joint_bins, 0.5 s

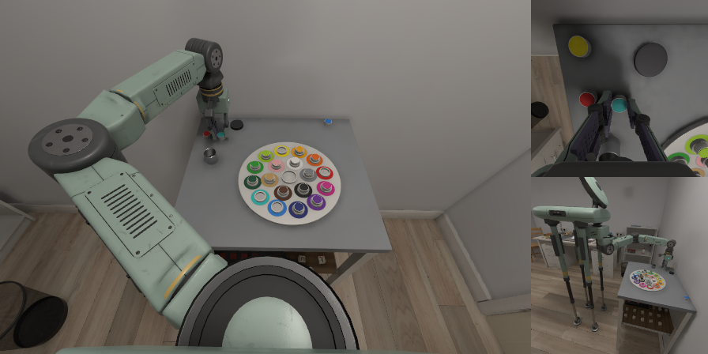R joints -57 99 92 82 81 90 156, 789 162 830, 0 0 -100, -1 -100 0, 24. Torso joints 603. Base. Head 1 53. Camera 230 1 1324, 60 1 -80, 2 -100 0

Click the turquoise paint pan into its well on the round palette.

105 139 114 184 116 131 93 0 128 128 128 128 128 128
